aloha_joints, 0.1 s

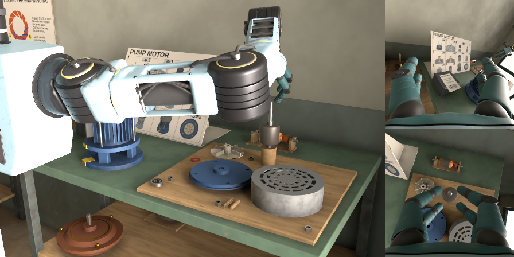R joints 115 81 -100 102 -88 70 -81, 543 -393 217, 54 12 -83, 22 -97 0, 26, tips 19 -21 131, 19 21 131, -19 21 131, -19 -21 131. L joints -1 22 55 127 -81 85 -108, 412 365 264, 80 -60 -7, -55 -77 31, 112, tips 19 66 131, 19 -66 131, -19 -66 131, -19 66 131. Torso joints 633. Base. Camera -441 -784 472, 80 51 -32, 54 -84 -1
[-0.021, 0.379, 0.963, 2.217, -1.421, 1.481, -1.889, 1.00, 0.019, 0.066, 0.131, 0.019, -0.066, 0.131, -0.019, -0.066, 0.131, -0.019, 0.066, 0.131, 2.012, 1.412, -1.752, 1.779, -1.538, 1.219, -1.417, 0.23, 0.019, -0.021, 0.131, 0.019, 0.021, 0.131, -0.019, 0.021, 0.131, -0.019, -0.021, 0.131, 0.633, 0.000, 0.000, 0.000]

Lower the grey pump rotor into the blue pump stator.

[-0.021, 0.379, 0.963, 2.217, -1.421, 1.481, -1.889, 1.00, 0.019, 0.066, 0.131, 0.019, -0.066, 0.131, -0.019, -0.066, 0.131, -0.019, 0.066, 0.131, 1.985, 1.423, -1.765, 1.798, -1.555, 1.183, -1.409, 0.23, 0.019, -0.022, 0.132, 0.019, 0.021, 0.131, -0.019, 0.021, 0.131, -0.019, -0.021, 0.131, 0.633, 0.000, 0.000, 0.000]
